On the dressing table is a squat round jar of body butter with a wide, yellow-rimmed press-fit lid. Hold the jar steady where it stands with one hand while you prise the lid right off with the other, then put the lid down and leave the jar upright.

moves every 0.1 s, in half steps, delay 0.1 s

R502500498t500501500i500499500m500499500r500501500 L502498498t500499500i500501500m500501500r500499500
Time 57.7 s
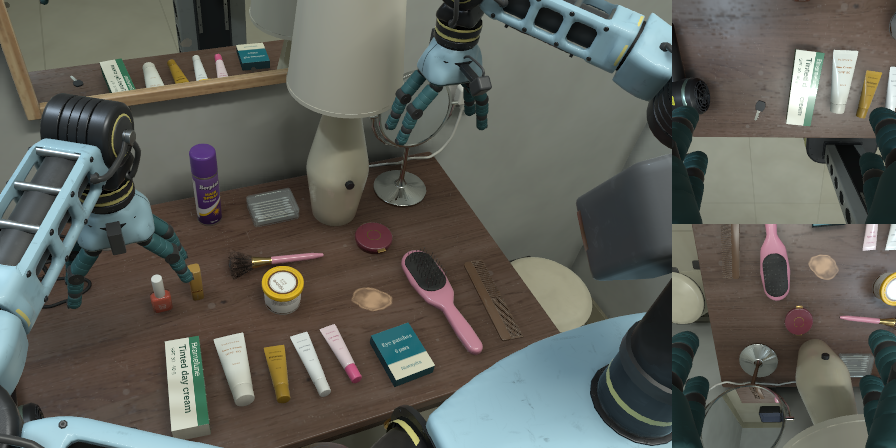C546 R548639438500600500406500466112t519434631i519566631m481566631r481434631e611598396 L448656374500600500594500534112t519566631i519434631m481434631r481566631e443613298

R501502496497504504500t500512500i500488500m500488500r500512500 L506500501500502500500t500488500i500512500m500512500r500488500
R495510491493510507500 L513502506500504500500
R488522484486522514500t500511500i500489500m500489500r500511500 L524508516500508500500t500489500i500511500m500511500r500489500
R480534474478532521500t500506500i500494500m500494500r500506500 L534512526500512500500t500490500i500511500m500511500r500489500
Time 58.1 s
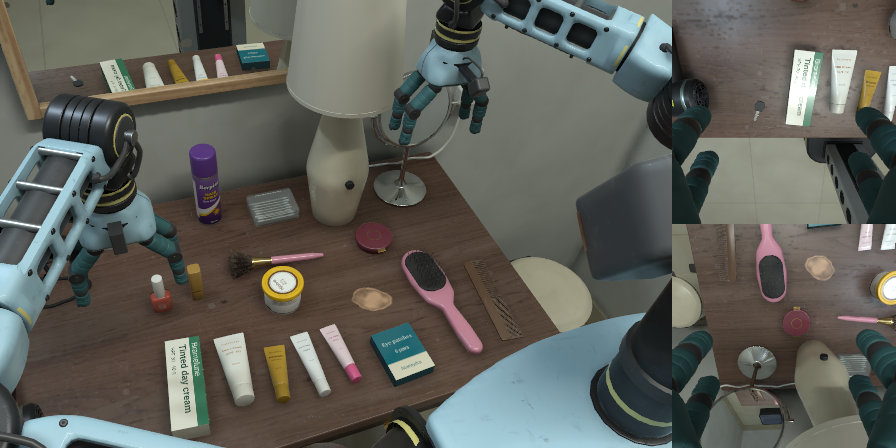C546 R547640438498600498405498469094t519445631i519556632m481556632r481444632e611598396 L449656374500600500594500533095t519555631i519444631m481444631r481556631e443612299

R474546470471544528500t500507500i500489501m500489501r500511501 L545518534500516500500t500496501i500506501m500506501r500494501
R469554465464552533500t500504500i500497500m500497500r500503500 L551522538500518498500t500487501i500520501m500520501r500479501
R464560460462556536500i500497499m500497499r500503499 L556524543500520498500t500498500i500503500m500503500r500497500
R462562457459558538500t500508500i500489500m500489500r500511500 L558524544502520498500t500489499i500517499m500517499r500483499
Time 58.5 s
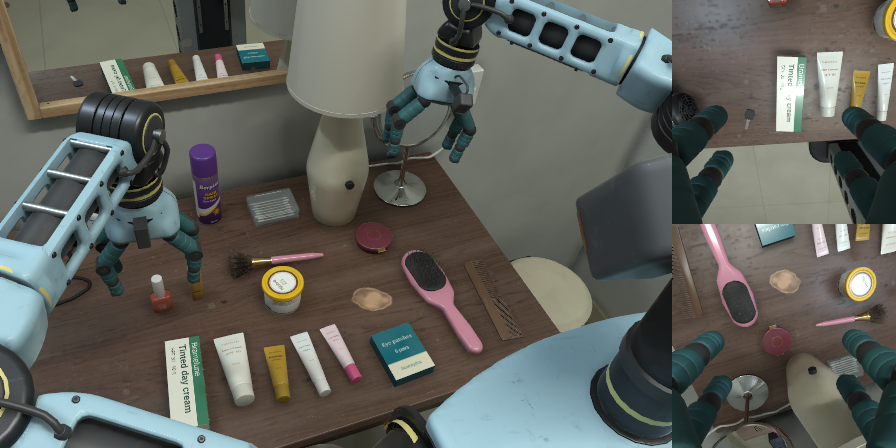C546 R542648433482597485402481493080t519452631i519548632m481548632r481452632e615602398 L455659380500600499597500525071t519545632i519457633m481457633r481542633e444611304

R463562456459560540500t500518499i500473498m500473498r500527498 L558524544502520498500t500503499i500494499m500494499r500506499
R463562456459560540500t500505500i500492500m500492500r500508500 L558526544502522498500i500494499m500494499r500506499
R463562456459560540500t500492499i500509499m500509499r500491499e566550506 L558526544500522498500
R461562455459558540500t500488500e555522499 L558526544500522498500e521492558
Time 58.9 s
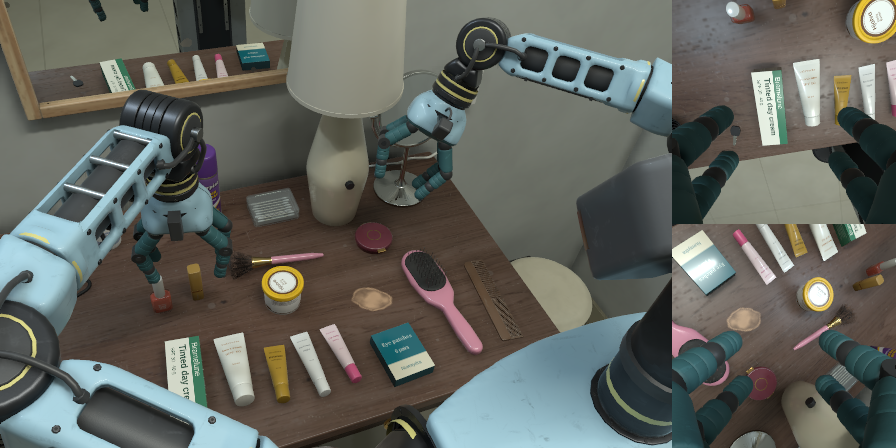C546 R535658426456587476412464530054t519462631i519533631m481533631r481467631e625610401 L464663387501600499599499514073t519545631i519456632m481456632r481544632e445610311

R461564455459558540500e546500493 L556526543500520498500t500501500
R460564457459560540500e533494493 L556528543502520498500
R462566459457562540500e529508497 L554528541502520498500
R462566461459562540500e522526502 L556530543502522498500
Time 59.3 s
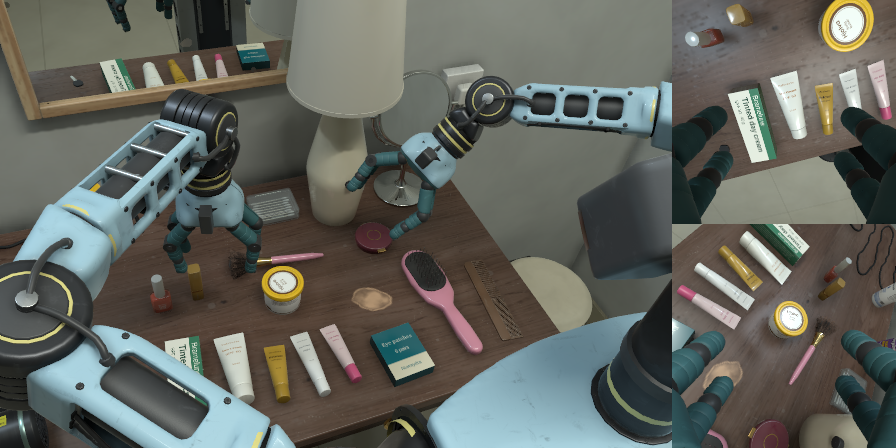C546 R528667419432569476435457563079t519452631i519547631m481547631r481453631e632612400 L473668394502600499600498502077t519546631i519453631m481453631r481546631e449610320

R462568461459560540500m500501500r500499500e519550505 L554530543502522498500
R462568461459560538500e517574507 L556532543502522498500
R460570461459560538500e520614503 L554532541502522498500
R458570461460562536500 L554534541502522498500
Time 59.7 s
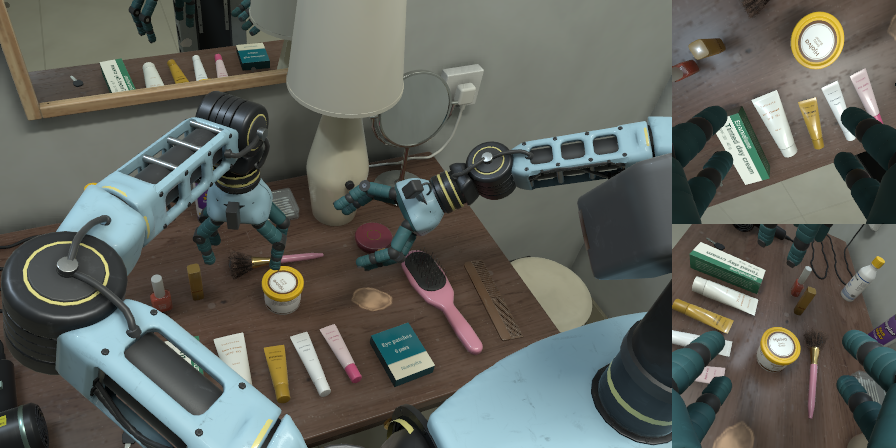C546 R520677414413548488468464588079t519452631i519548631m481548631r481452631e635618401 L481673401503600499599497490077t519547631i519453631m481453631r481546631e453610329

R455572462460560536500 L553536539502520500500
R457572465460560536500e514740439 L551540538502520500500
R462566474464558535500e502740409 L545540534502520498500
R470560483467552531500 L536540528500518498500
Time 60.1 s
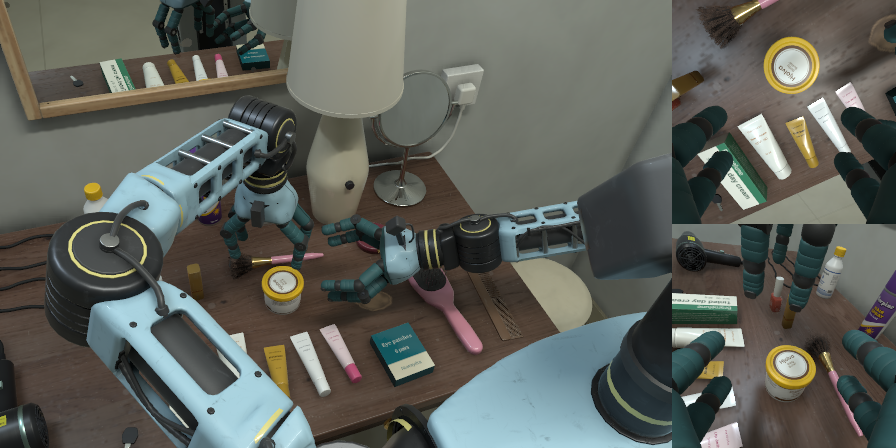C546 R511687408405529508503483598079t519452631i519548631m481548631r481452631e637644399 L489679408503600499598497479077t519547631i519453631m481453631r481546631e458613337

R479548495476544524500 L525532518500514498500
R486538500483532518500 L515526510
R492524501490522513500 L507516505502506500500
L504510501
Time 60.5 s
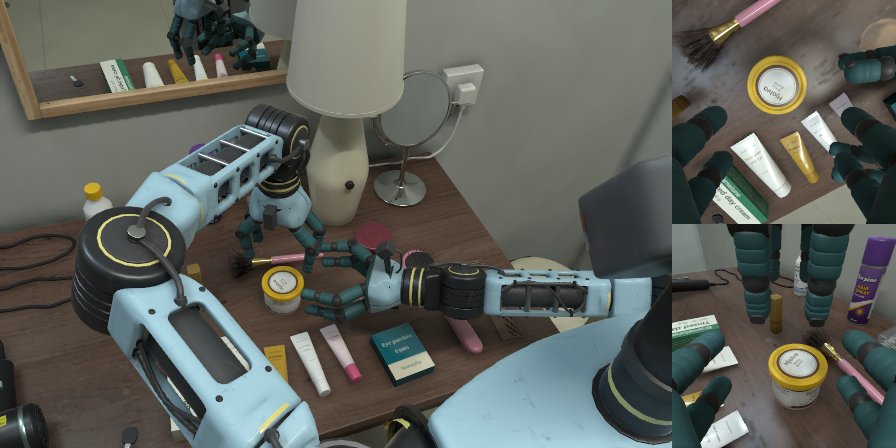C546 R508694407405520525525498597079t519452631i519548631m481548631r481452631e635672385 L493684411504600498596496472077t519547631i519453631m481453631r481546631e462615342

R498504500497506504500
hold
hold
hold
hold
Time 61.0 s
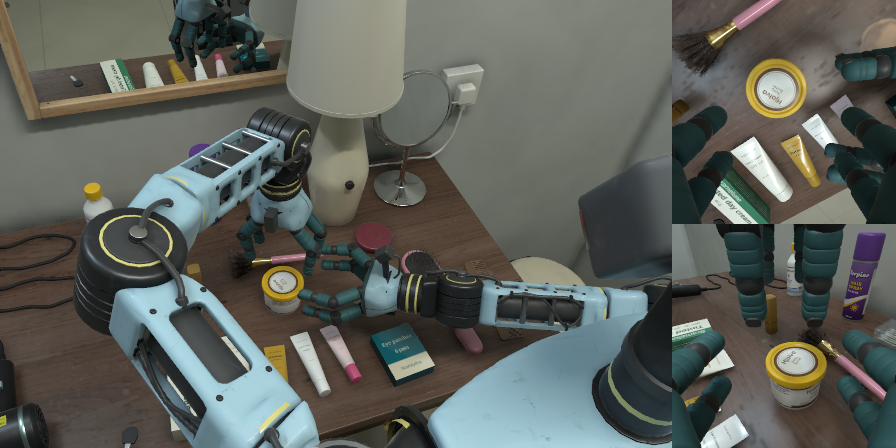C546 R507696407406518528529500596079t519452631i519548631m481548631r481452631e634677380 L493685411503600499596496471077t519547631i519453631m481453631r481546631e462616342

hold
R501498496 L501498496
L501496496
hold
hold
R502498498
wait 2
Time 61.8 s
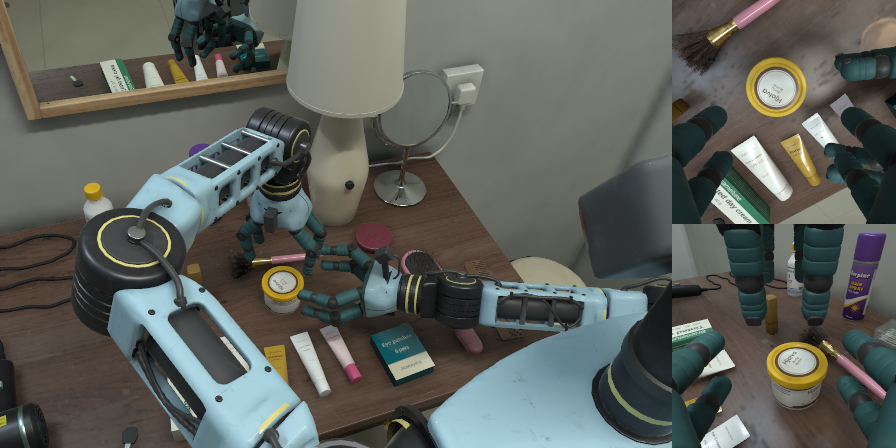C546 R507695407406518528529500596079t519452631i519548631m481548631r481452631e634677380 L493685411503600499596496471077t519547631i519453631m481453631r481546631e462616342

L502500498
R496504501 L502508500
R489512506 L501520504
R480522513 L499538508
R473530518 L498552512
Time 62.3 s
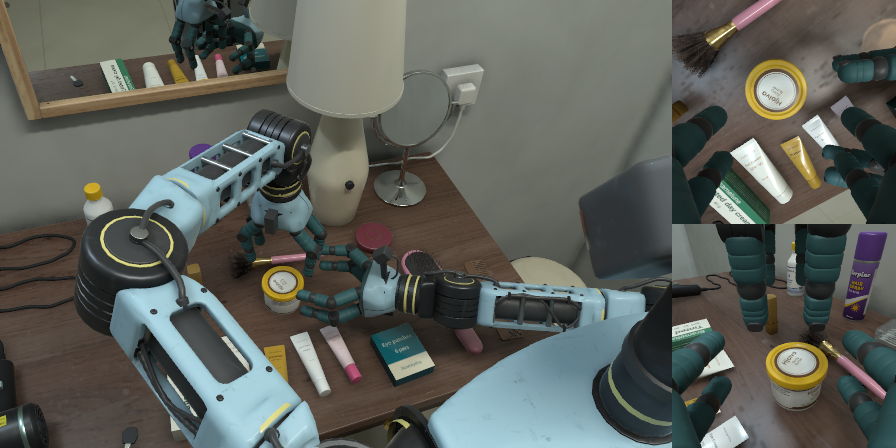C546 R506696407406518528529500596079t519452631i519548631m481548631r481452631e634677380 L493687412503600499596496471077t519547631i519453631m481453631r481546631e462617343

R466534521 L498562512
R464538521 L498566512
R464538521 L498566510
R467534519 L501562506
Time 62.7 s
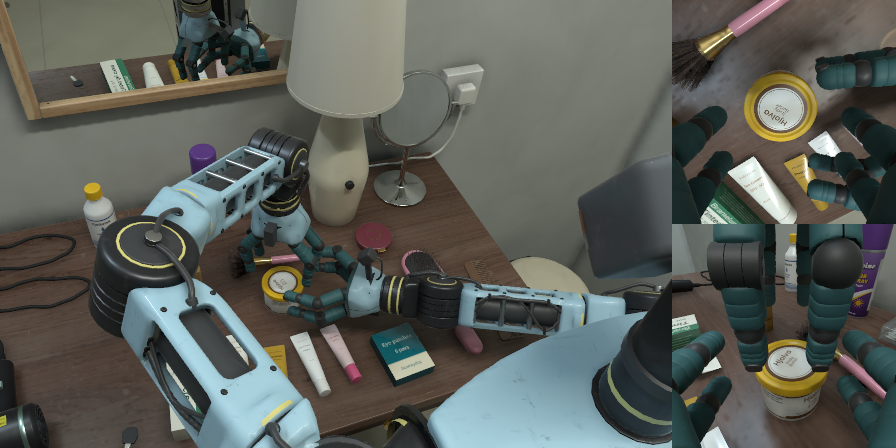C546 R501702411406518528529500596079t519452631i519548631m481548631r481452631e628679379 L493696414503600498596496471077t519547631i519453631m481453631r481546631e464621345

R471528516 L501552504
R476522510 L500544500
R481516507 L500532500
R487510504 L502522498
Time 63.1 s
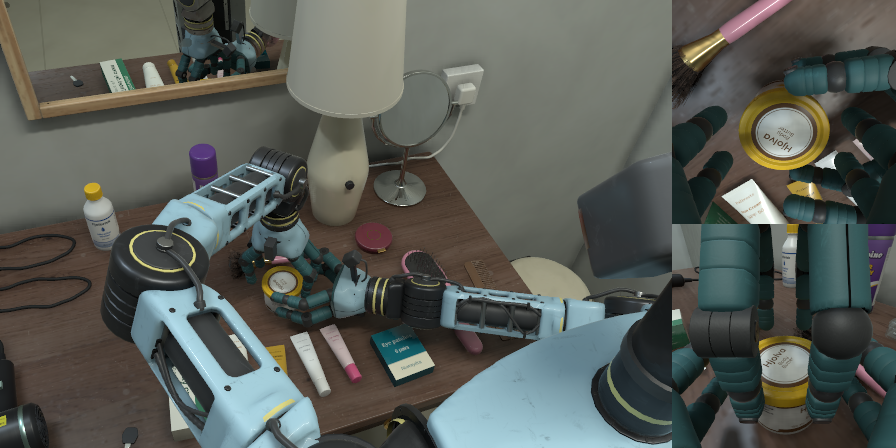C546 R496707414406518528529500596079t519452631i519548631m481548631r481452631e621681377 L493705415503600499596496471077t519547631i519453631m481453631r481546631e465626347

R493506503
hold
hold
hold
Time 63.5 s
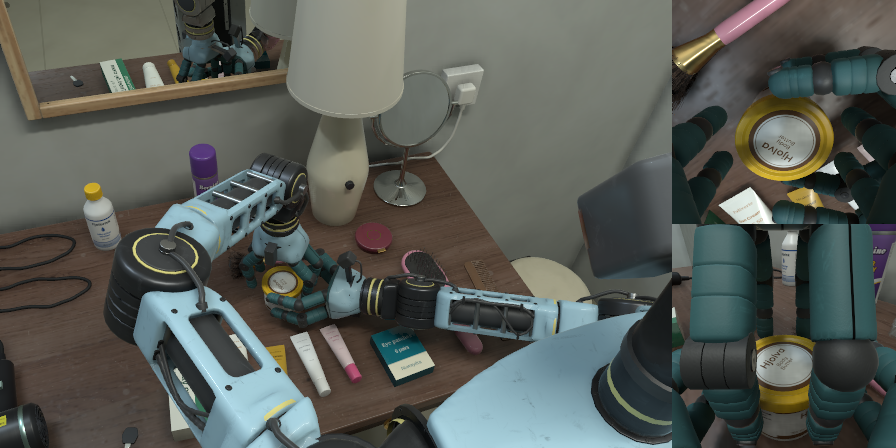C546 R495708414406518528529500596079t519452631i519548631m481548631r481452631e618681377 L493707415503600499596496471077t519547631i519453631m481453631r481546631e466627347

Rt500506500i500494500m500494500r500506500 Lt500495500i500505500m500505500r500495500
Rt500512500i500488500m500488500r500512500 Lt500489500i500511500m500511500r500489500
Rt500512500i500488500m500488500r500512500 Lt500489500i500511500m500511500r500489500
Rt500512500i500488500m500488500r500512500 Lt500497500i500506500m500506500r500494500
Rt500512500i500488500m500488500r500512500 Lt500489498i500518497m500519497r500481497
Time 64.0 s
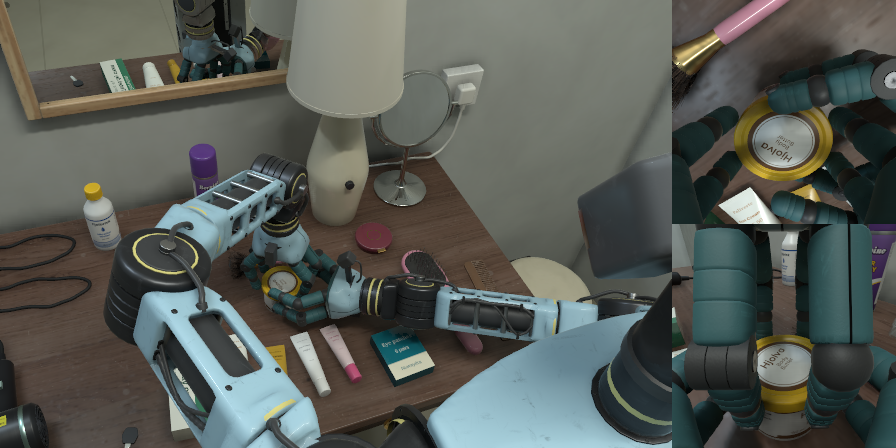C546 R495708414406518528529500596058t519463631i519537631m481538631r481462631e618681377 L493707415503600499596496471060t519537631i519462631m481462631r481538631e466627347

Rt500501500i500497500m500496500r500504500 Lt500479495i500533491m500533491r500467491
Rt500506498i500487497m500483497r500516497 Lt500474493i500539487m500540487r500460487
Rt500514495i500475492m500469492r500531492 L500498498t500478494i500535489m500535489r500465489
Rt500522493i500467487m500459486r500541486 Lt499482496i500530492m500530492r500470492
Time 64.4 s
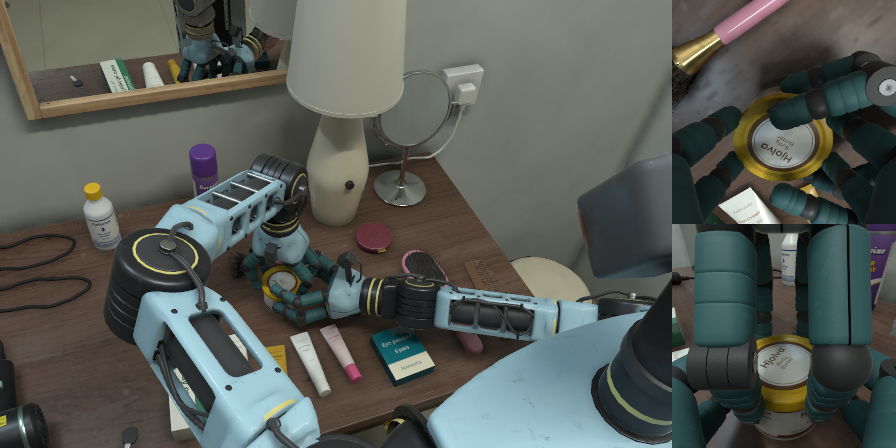C546 R495708414406518528529500596038t519472630i519526630m481536631r481464631e618681377 L493707415503600499596496471055t519535630i519464631m481464631r481536631e466627347

Rr500540486 Lt499486497i500525494m500526494r500475494
Rt500507498i500489495 Lt499488499i500522496m500522496r500478496
Rt500496502i500504504m500466490r500534490 Lt500489499i500520496m500520496r500480496
Rt500485506i500529511m500488500r500512500 Li500519497r500481497
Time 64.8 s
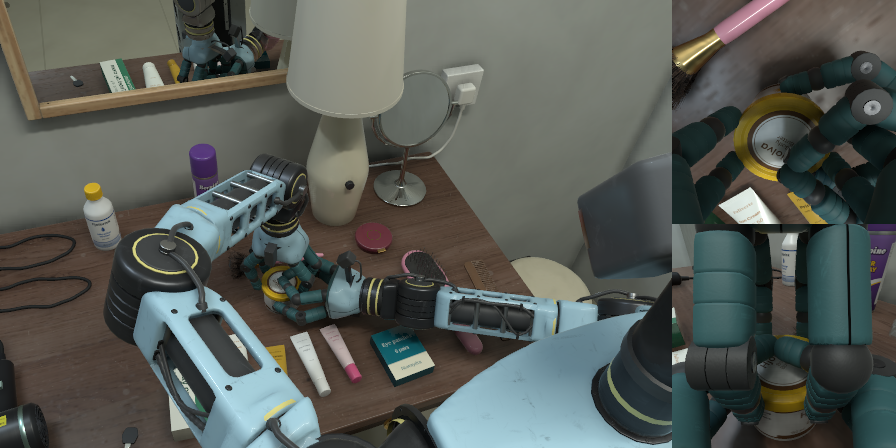C546 R495708414406518528529500596000t519489625i519502621m481536631r481464631e618681377 L493707415503600499596496471056t519536630i519464631m481464631r481536631e466627347

Ri500533511m500486500r500514500 Li500520496r500480496
Ri500524506m500484499r500516499 Lt499488498m500521496r500479496
Rt500497501i500506501m500481498r500519498
Ri500497499m500479497r500521497
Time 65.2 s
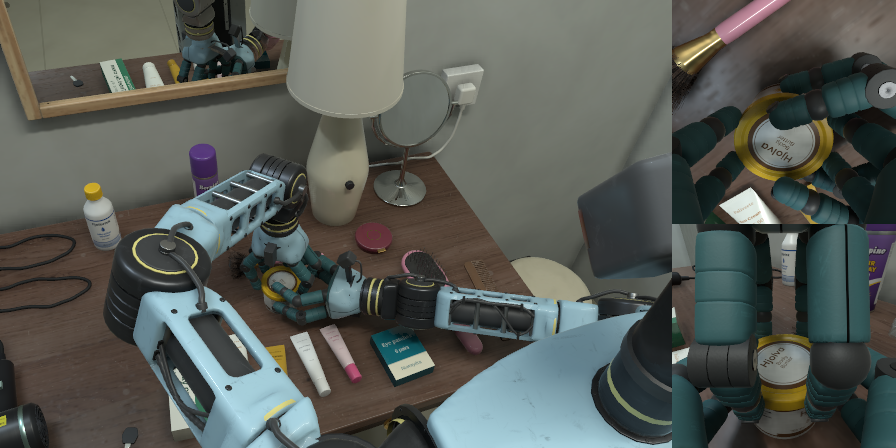C546 R495708414406518528529500596039t519475631i519530632m481536632r481464632e618681377 L493707415503600499596497471056t519536630i519464631m481464631r481536631e466627347

Ri500495499m500477496r500523496
Rm500475496r500525496
Rm500473495r500527495
Rm500472494r500528494
Rm500470493r500530493
Rm500468492r500532492
Rm500466491r500534491
Rt500488500i500511500
Rt500473500i500515501
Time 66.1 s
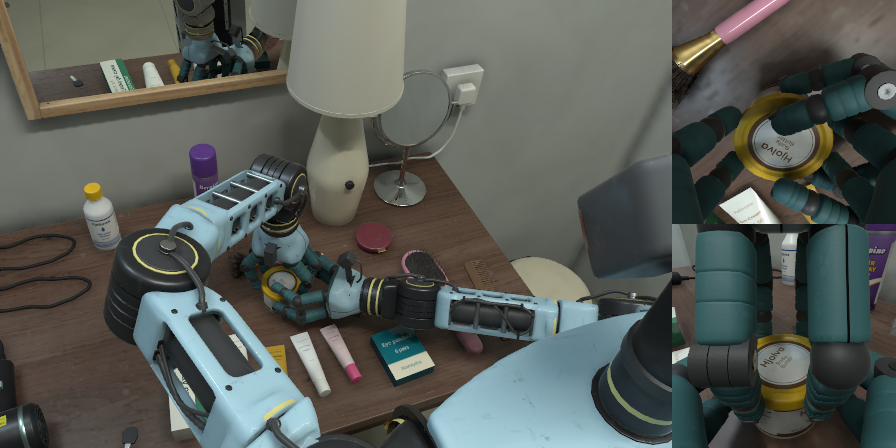C546 R495708414406518528529500596035t519474631i519526631m481536633r481464633e618681377 L493707415503600499596497471056t519536630i519464631m481464631r481536631e466627347

Rt500475500i500515501
Ri500515500
Ri500513499
Ri500512499
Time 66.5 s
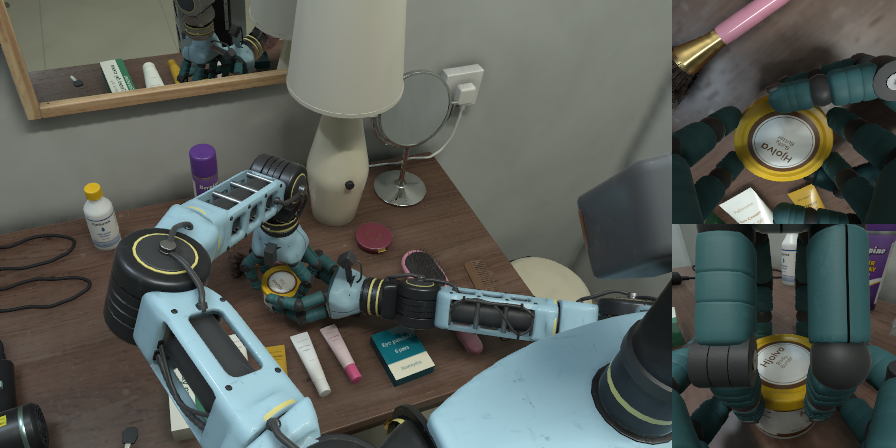C546 R495708414406518528529500596076t519449631i519541632m481536633r481464633e618681377 L493707415503600499596497471056t519536630i519464631m481464631r481536631e466627347

hold
hold
hold
hold
R500500498 L502496498
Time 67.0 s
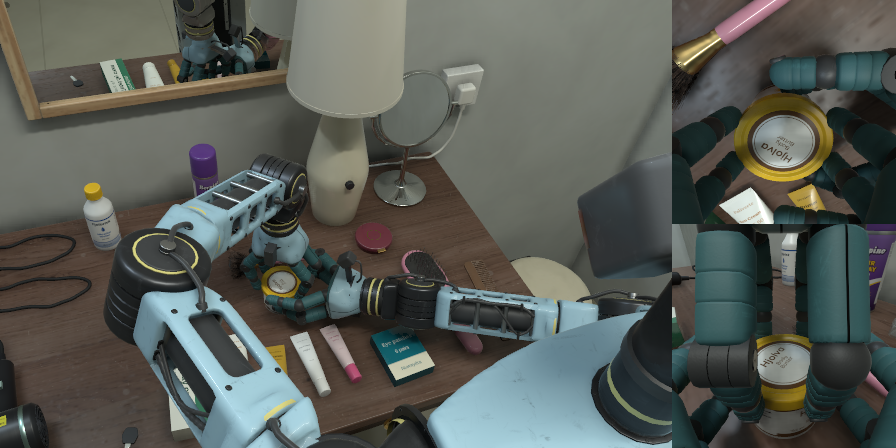C546 R495708414406518528529500596089t519447631i519553631m481536633r481464633e618681377 L493707415503600499596497471056t519536630i519464631m481464631r481536631e466627347

R500502498 L502492498502500498500
L502488498505500497500
L503484496507500495500
L503480496509500495500
L501484496509498495500
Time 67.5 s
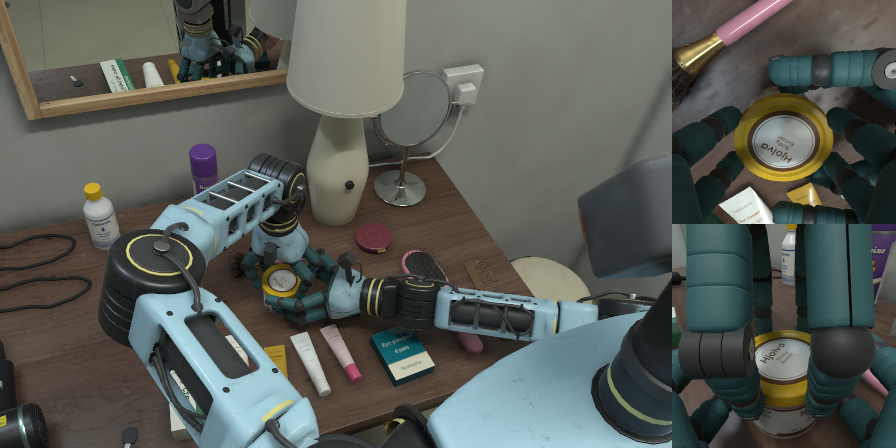C546 R495708414406518528529500596089t519447631i519553631m481536633r481464633e618681377 L493706415505600501596496471056t519536630i519464631m481464631r481536631e465627346

L500488498
hold
hold
hold
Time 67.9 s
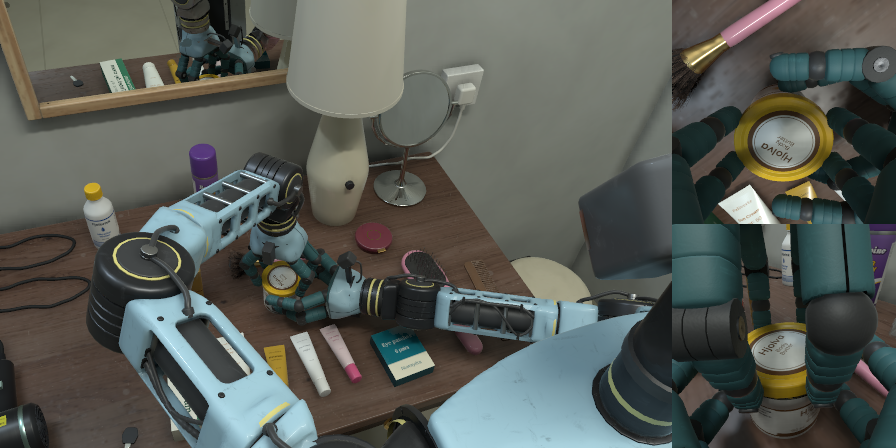C546 R495708414406518528529500596089t519447631i519553631m481536633r481464633e618681377 L493704415506600505596495471056t519536630i519464631m481464631r481536631e463626344

hold
L500488498
L500474498
L496452497
L487434494498502502500
